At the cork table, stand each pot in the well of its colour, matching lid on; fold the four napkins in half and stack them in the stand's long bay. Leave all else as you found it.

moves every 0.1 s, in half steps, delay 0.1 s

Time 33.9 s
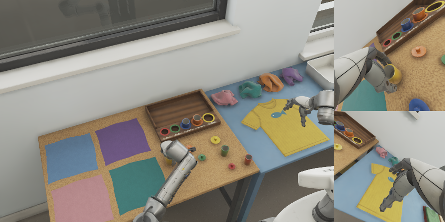C547 R654779507500600500463500593103t509490633i525612635m507613635r489613631e738774463 L502821477501600500537500407067t512490634i526407636m507407635r489456572e479789372

Lt501495500i500505500m500505500
Lt501492500i500508500m500508500
Lt502490500i500510500m500510500
Lt502490500i500510500m500511500
Lt500497500i500502500m500502500r500500499
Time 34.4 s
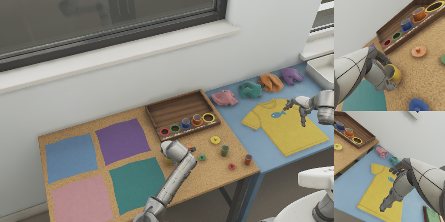C547 R654779507500600500463500593103t509490633i525612635m507613635r489613631e738774463 L502821477501600500537500407051t513483634i526415636m507415635r489456572e479789372

Lt500492499i499503499m500502499r500500497
Lt501485497i499506499m500505498
Lt501484497i499507499m500507498r500500497
Lt501483497i499510499m500509498r500500497
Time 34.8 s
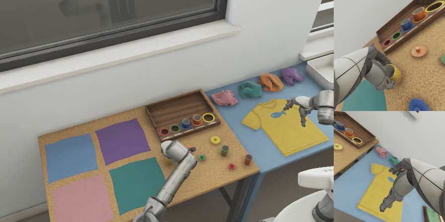C547 R654779507500600500463500593103t509490633i525612635m507613635r489613631e738774463 L502821477501600500537500407045t514480634i526418635m507418635r489456569e479789372

Lt501484497i499511498m500510498r500500497
Lt501484497r500500497
Lt501483497r500500497
L500496498t501483497i499509499r500499497
